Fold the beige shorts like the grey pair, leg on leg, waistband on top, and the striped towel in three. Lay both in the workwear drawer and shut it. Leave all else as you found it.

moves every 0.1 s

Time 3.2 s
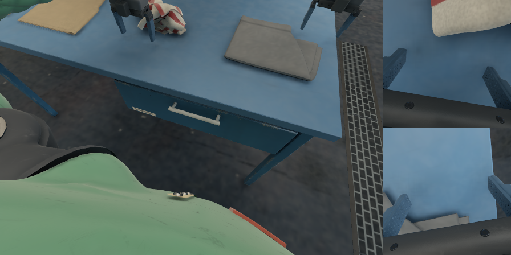C560 R614599409500600500592500462110e668556295 L452599402500600500593500462110e340560345 E523560

R500499499 L500498499
L500498499 E505490
E516464
R501498498 E530432
E540408
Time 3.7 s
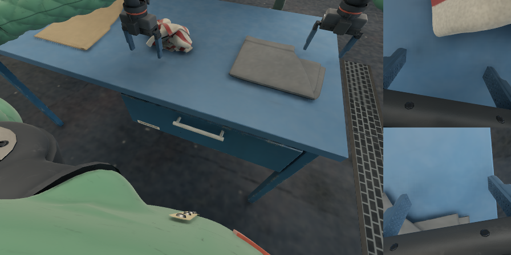C553 R623600401500600500590500457110e671558285 L460600403500600500590500457110e346561351 E526553

E541405
E533424
hold
hold
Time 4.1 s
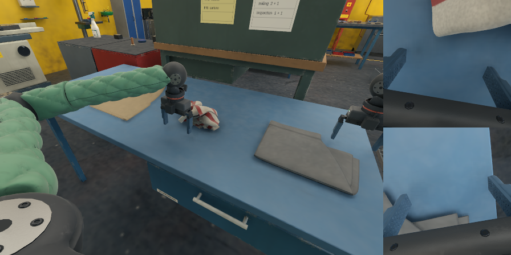C533 R647606378500600500583500444110e676563255 L486606403500600500583500444110e365567370 E534533

hold
hold
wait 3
R500498499
R500495499e497499506 L500495499e504500503
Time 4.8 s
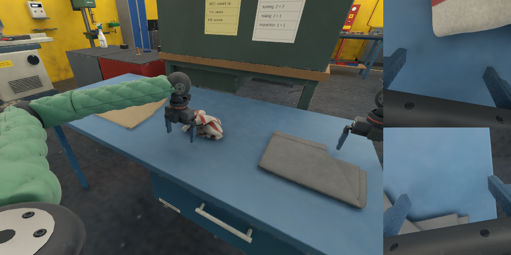C532 R648607376500600500582500443110e676564253 L487607403500600500582500443110e366568371 E535532

R500491499e497496504 L500490499e505494504
R500486499e498490505 L500486499e504489503
R500483498e498487505 L500483498e505488503
R500478499e497482505 L501479498e505484503
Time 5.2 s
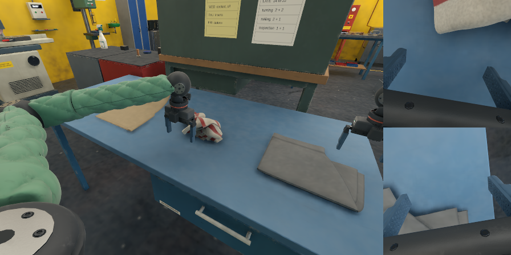C532 R648606376500600500582500443110e676564253 L487606403500600500582500443110e366568371 E535532

R500476499e497479506 L501475499e505480504
R500473499e497478506 L500472499e505479504
R500471499e497478506 L500470499e505480504
R500472499e497478506 L500471499e505479504
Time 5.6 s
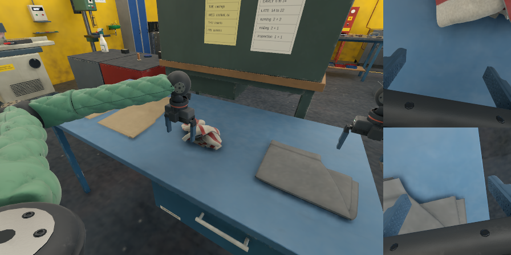C532 R648605376500600500582500443110e676563253 L487605403500600500582500443110e367568371 E535532

R500475498e498480505 L500475498e505480503
R500476498e498480505 L500476498e504480503
R500477499e497481506 L500478499e505482504
R500480499e497484506 L500479499e505484504
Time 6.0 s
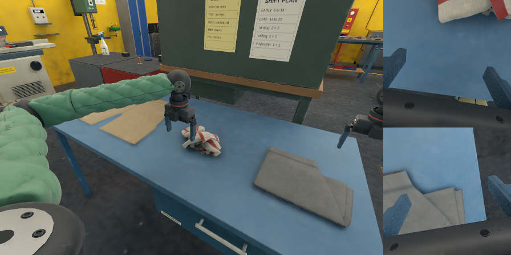C532 R648604376500600500582500443110e676563253 L487605403500600500582500443110e366567371 E535532

R500484499e497487506 L500483499e505487503
R501480499e497484506 L501480499e505484503
R500476498e497480506 L501476498e505481504
R500477498e498481505 L500476498e504481503
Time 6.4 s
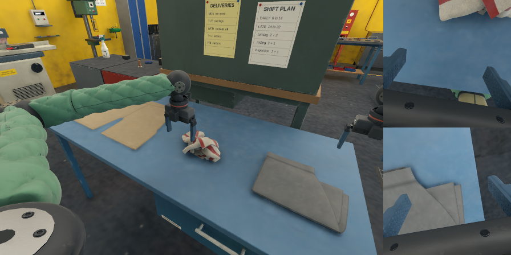C532 R648605376500600500582500443110e676563253 L488605403500600500582500443110e367567371 E535532

R500477498e497481506 L499476498e505482503
R500475499e497479506 L500475499e505480504
R500476499e497481506 L501477499e505481504
R500477499e497481506 L500477499e505481504
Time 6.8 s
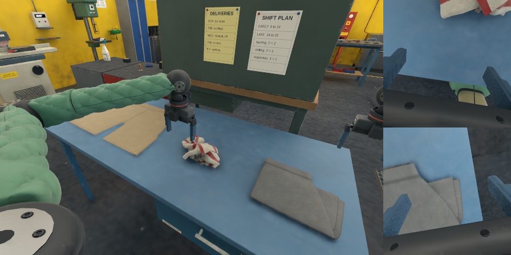C532 R648605376500600500582500443110e676563253 L487605403500600500582500443110e366567371 E535532

R500480498e497482506 L500479498e505483504
R500482498e497485506 L500481498e505486504
R501482498e497487506 L500481498e506487504
R500479499e497484507 L500479499e506485504
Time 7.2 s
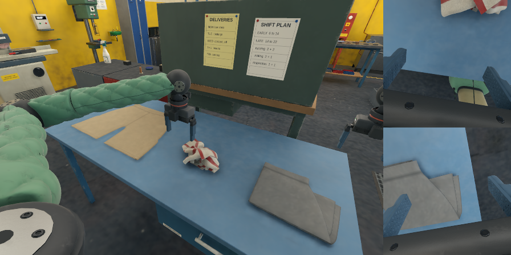C532 R648605376500600500582500443110e676563252 L487605403500600500582500443110e366567371 E535532

R500481499e497484507 L501481499e505485504
R500480499e497484507 L500480498e506485504
R500481498e497485506 L500480498e505484504
R500481498e497485506 L500481498e505485504
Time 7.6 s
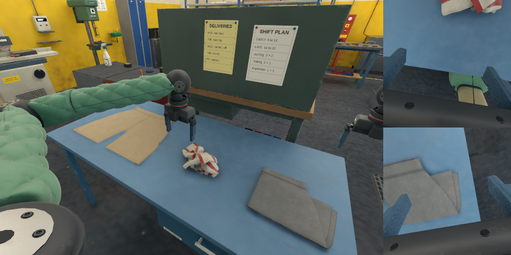C532 R648604376500600500582500443110e676563252 L487605403500600500582500443110e366567370 E535532

R500482498e497486506 L500481499e506487504
R500479499e497483507 L500479499e506485504
R500479499e497482507 L501479499e506483504
R500478498e497481506 L500478498e506481504
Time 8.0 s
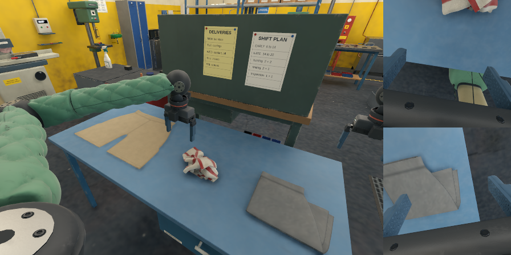C532 R648605376500600500582500443110e676563252 L487605403500600500582500443110e366567370 E535532

R500479498e497481506 L500478498e505481504
R500480498e497483507 L500480498e506482504
R500485498e497487507 L500484498e506486504
R500490498e497492507 L500489498e506492504
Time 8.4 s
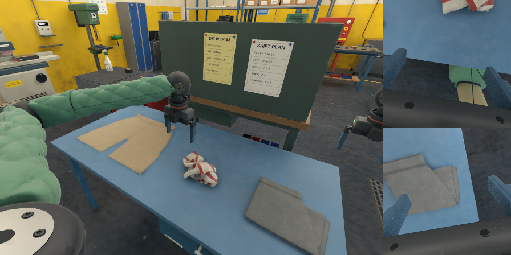C532 R648606376500600500582500443110e676564252 L487606403500600500582500443110e366567370 E535532

R501494499e497497507 Le506498504
L501497499
hold
hold
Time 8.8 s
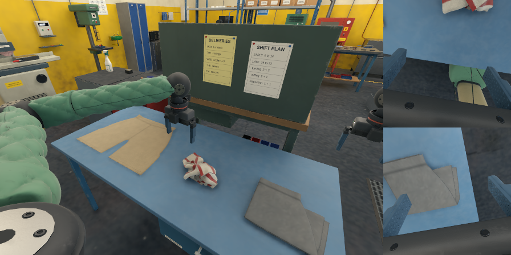C532 R648607376500600500582500443110e676564252 L487607403500600500582500443110e366567370 E535532

hold
hold
B500501500
R500498498 B500503500
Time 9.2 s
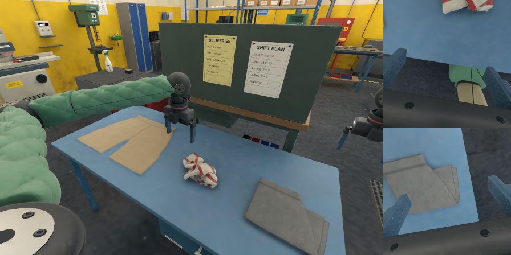C532 R648607376500600500582500443110e676564252 L487607403500600500582500443110e366567370 E535532

B500507500
B500511501
B500514501
B499517501
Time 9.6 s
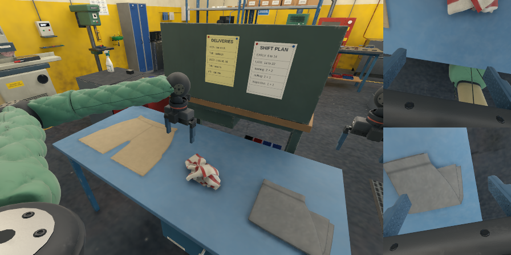C532 R648607376500600500582500443110e677564252 L487607403500600500582500443110e366567370 E535532

B499521501
B499524502
B499527502
B499531502
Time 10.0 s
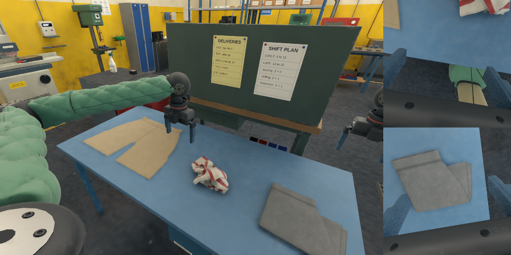C532 R648607376500600500582500443110e677564252 L487607403500600500582500443110e367567369 E535532

B500534502
B499537503
B499539503
B499541502
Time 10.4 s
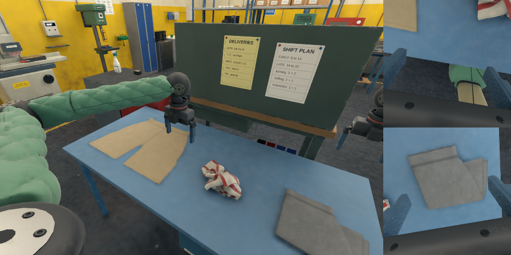C532 R648607376500600500582500443110e678564251 L487607403500600500582500443110e368567369 E535532

B499546503
B499547503
B499549503
B499551503
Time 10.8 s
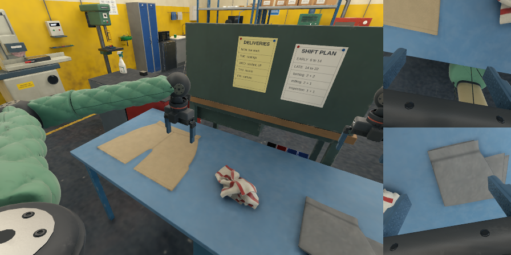C532 R648607376500600500582500443110e678564251 L487607403500600500582500443110e368567369 E535532

B498554504
B498554504
B498557504
B499556503
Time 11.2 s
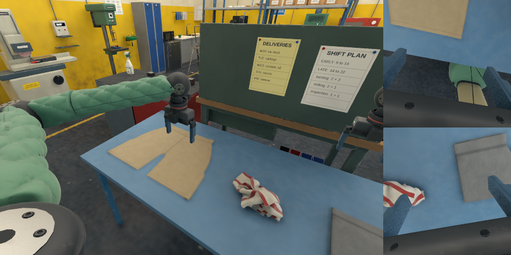C532 R648606376500600500582500443110e679564250 L487607403500600500582500443110e369567368 E535532

B499559504
B498560504
B498560504
B498559504
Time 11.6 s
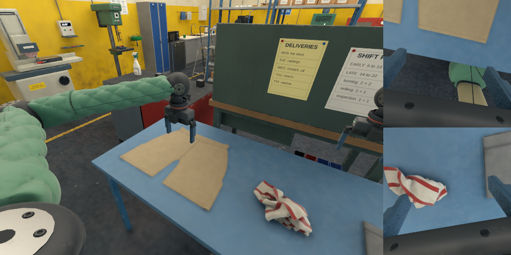C532 R648607376500600500582500443110e679564250 L487607403500600500582500443110e369567368 E535532

B498561504
B499560504
B499559504
B498559504
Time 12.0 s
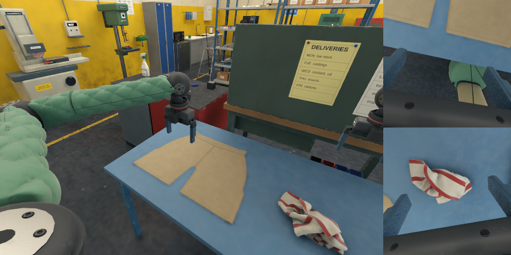C532 R648607375500600500582500443110e679564250 L488607403500600500582500443110e369567368 E535532

B498559504
B499559504
B499556503
B498556504
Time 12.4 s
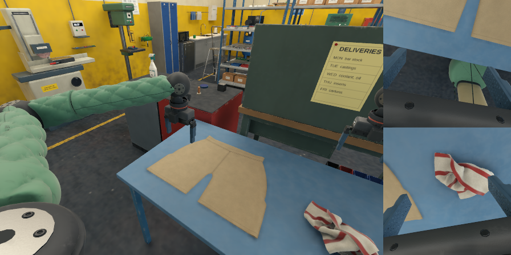C532 R648606375500600500582500443110e679564250 L487607403500600500582500443110e369567368 E535532

B498555504
B499553503
B499551503
B499549503
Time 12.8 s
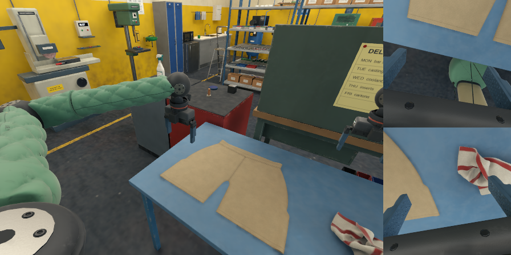C532 R648607375500600500582500443110e679564250 L487607403500600500582500443110e369567369 E535532

B499547503
B499544503
B498542503
B499539502
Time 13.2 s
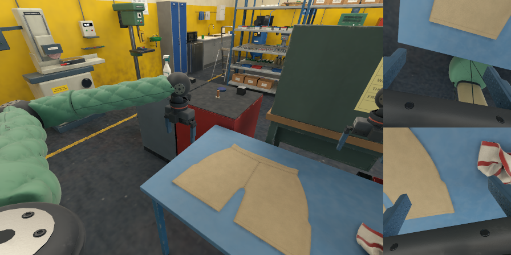C532 R648607375500600500582500443110e678564250 L488607402500600500582500443110e368567369 E535532

B499535502
B499533503
B499529502
B500526501
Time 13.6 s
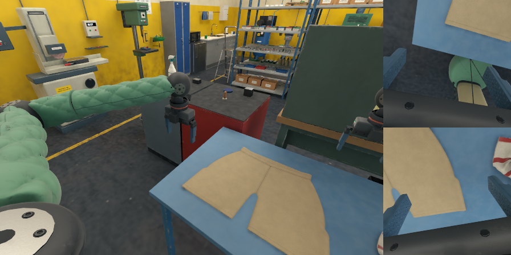C532 R648607375500600500582500443110e678564251 L488607402500600500582500443110e368567369 E535532

B500524501
B499521502
B499516501
B500513501
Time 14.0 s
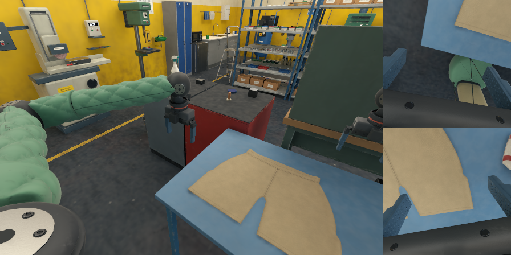C532 R648606375500600500582500443110e678564251 L488607402500600500582500443110e367567369 E535532

B500510501
B500506500
hold
hold
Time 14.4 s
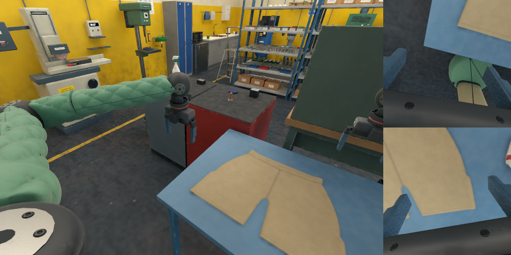C532 R648607375500600500582500443110e677564251 L488607403500600500582500443110e367568370 E535532

hold
hold
hold
E498501
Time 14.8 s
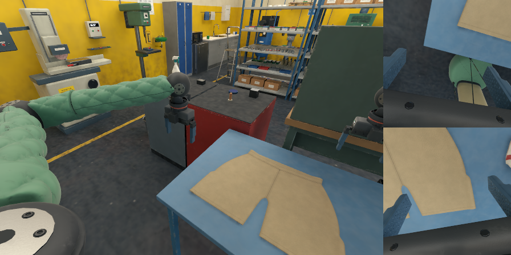C532 R648606376500600500582500443110e676564252 L487607403500600500582500443110e366567370 E535532

E481510
R501499498 E452525
E419542
E396553
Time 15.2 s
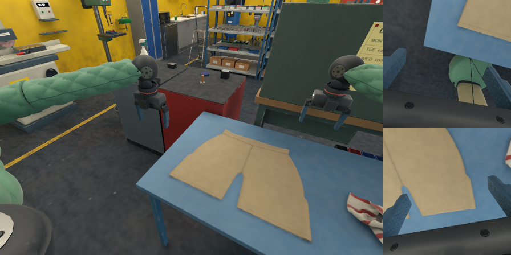C538 R615605404500600500592500462110e668562289 L452605397500600500592500462110e340565340 E523538

E391556
E405549
E438532
hold
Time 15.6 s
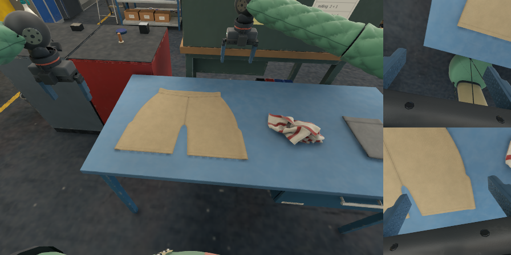C549 R544601436500600500600500498110e636559348 L395601370500600500600500498110e312562275 E501549

hold
hold
hold
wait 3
B503503500
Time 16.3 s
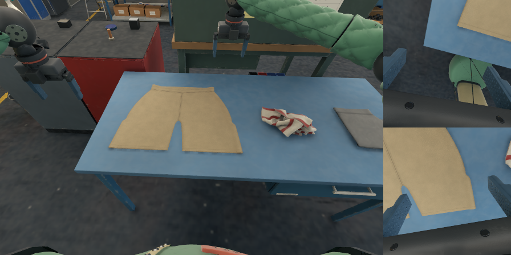C550 R539601437500600500600500501110e633558352 L391601367500600500600500501110e311562271 E500550

B508509500
B514515500
B520521500
B524526500
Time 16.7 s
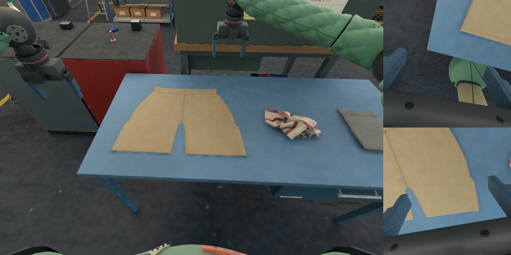C550 R538601438500600500600500501110e631559353 L391601368500600500600500501110e309562272 E500550

B527529500
B529530500
B529530500
B527529500
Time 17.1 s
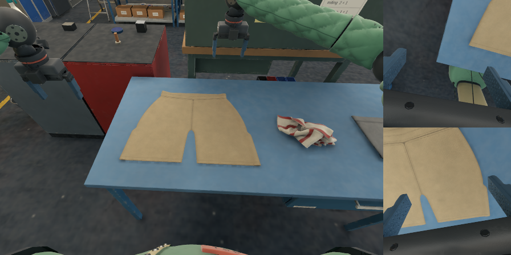C550 R539601437500600500600500501110e633558352 L391601367500600500600500501110e311562271 E500550

B524525500
B520521501
B515515501
B508509500
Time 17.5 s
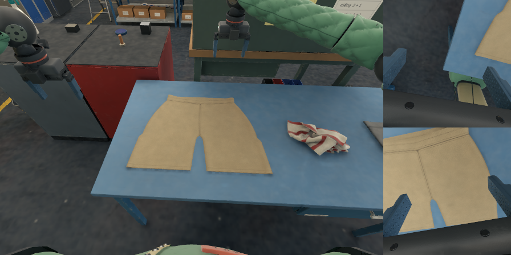C550 R539601436500600500600500501110e634558351 L392601367500600500600500501110e312562270 E500550

hold
hold
hold
hold
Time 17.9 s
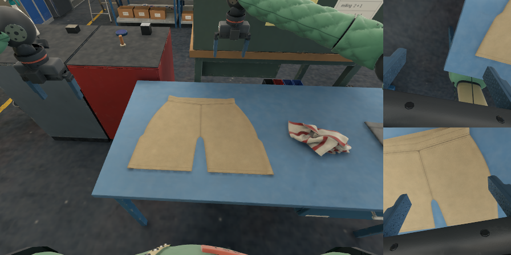C550 R539601437500600500600500501110e633558352 L392601367500600500600500501110e310562271 E500550

hold
hold
hold
hold
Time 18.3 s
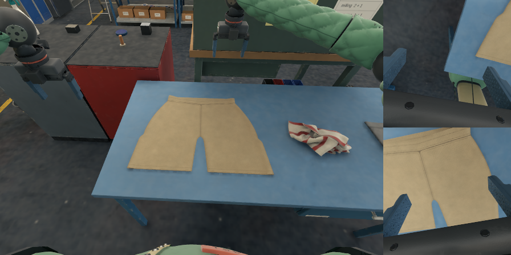C550 R539601437500600500600500501110e633558352 L391601367500600500600500501110e311562271 E500550

hold
R504499492 L511498504
R507499486500500500497 L521499512500500500497
R512500479 L533500521
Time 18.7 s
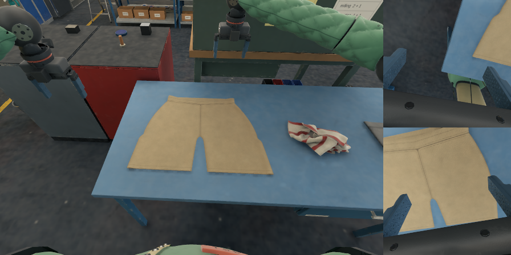C550 R540601434500600500600500501110e635559351 L395601370500600500600500501110e312564276 E500550

R514501475500500500495 L541500526500500500495
R515502472 L545501527
R515502470 L545502527
R514502471500501500500e516503488 L543502525501501500500e531514551
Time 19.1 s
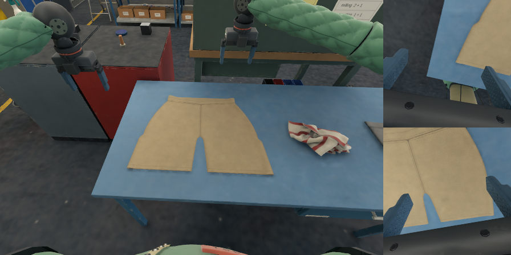C550 R545602423501600500600499501105e644560343 L412602381500600499600500501105e321571296 E500550

R513503471500501500496e515502487 L544503525501501500496e532512550
R513504472 L543504525e534511548
R513505473 L542505525
R513506474 L542505524
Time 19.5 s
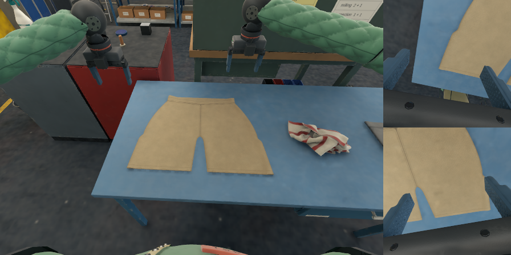C550 R551604412501600501600499500101e652561337 L430605393500600500600500500101e333575315 E500550

R513506474499500501496 L542506524500501500496
R512507474 L541507523
R512508475500501500500 L541508522
R512509475 L539509521
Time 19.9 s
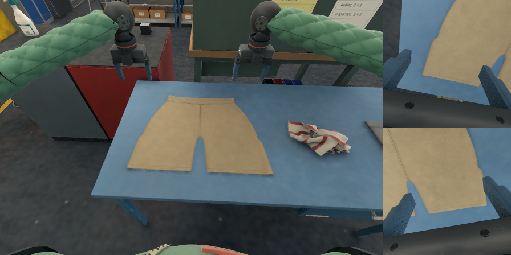C550 R556608402500600500600500499097e659563329 L447608403500600499600500499097e347579330 E500550

R511509476500500500496 L539509521501500500496e537506531
R511509476 L538509520
R510510477 L537510520501501500500
R510511478500501500500e509503488 L536511519
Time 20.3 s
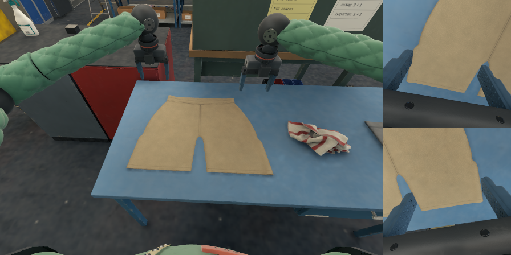C550 R560613392500600500600500500093e665565321 L463613412500600499600500499093e361581341 E500550

R508511478500501500496 L536511519501500500496
R508511478 L536512519
R508513479 L534513517
R508514479 L534513517
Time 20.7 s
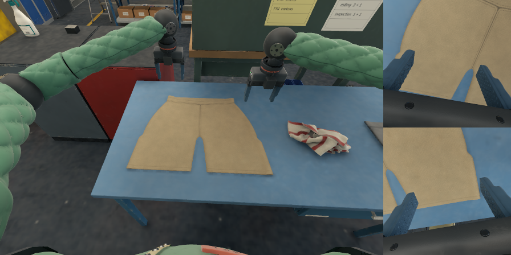C550 R564619383500600500600500499089e670566314 L478619421499600500600501499089e375584350 E500550

R508514479500500500496 L534513517501501499496
R508514480 L534514516e539505517
R507514480 L533515516
R507514481500501500500 L532515515
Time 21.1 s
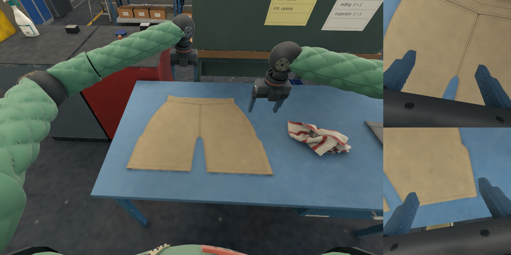C550 R568625375500600500600500499085e674568307 L492625428500600500600500498085e389586356 E500550

R506515481500501500496 L533515515500500500496
R507516481 L532515514
R506516481e505503490 L532516514501501500500
R506517482 L532517513
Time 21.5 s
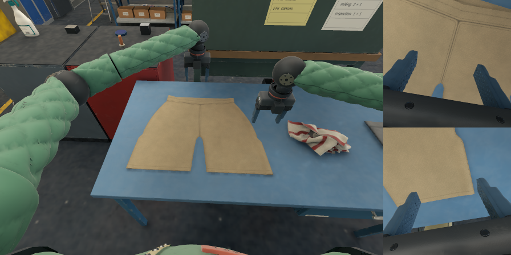C550 R571632368500600500600500498081e678569301 L506632435500600500600500498081e404588361 E500550

R506517482500500500496 L532517513501500500496
R506517483 L531518512e543503507
R506517483500501500500 L531518512
R505518484 L530517512501501499500
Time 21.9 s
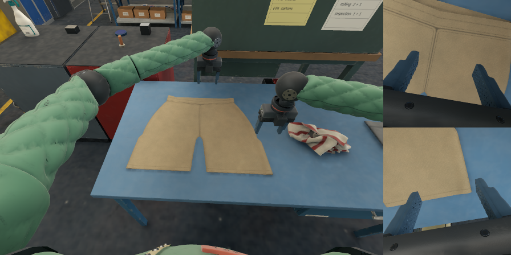C550 R574641361500600500600500497077e681571295 L520641441499600500600501498077e419589364 E500550

R504518484500500500495 L530518510501501499495
R505518485 L529518510
R504518485 L529518510
R504519485500501500500 L529519509
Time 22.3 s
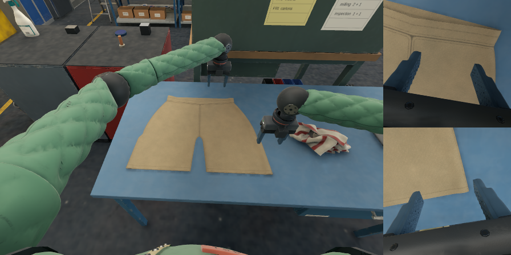C550 R576649355500600500600500497072e682573290 L533649447500600500600500497072e435592364 E500550

R504520485500501500495 L529519509500501500495
R504521486 L528521508
R504524486500500500495 L528523508501500500495e556500494
R503528488 L525528506e556501492
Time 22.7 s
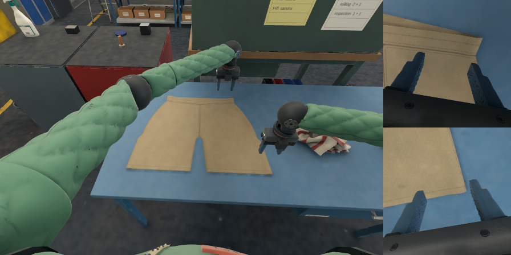C550 R578659349500600500600500496062e683575286 L545659451499600499600500496062e453593363 E500550

R502531489 L524530505
R501527491 L519527503
R501519493e498505502 L513518502
R500509496 L505509500
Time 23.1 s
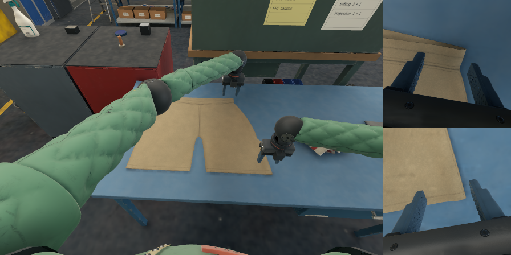C550 R579671346500600500600500496062e683579285 L553671453499600500600501496062e468595360 E500550

R499501498500500500497 L501501498501500500497
R499498498500500500497
R499498499500500500497
R499499499500500499497
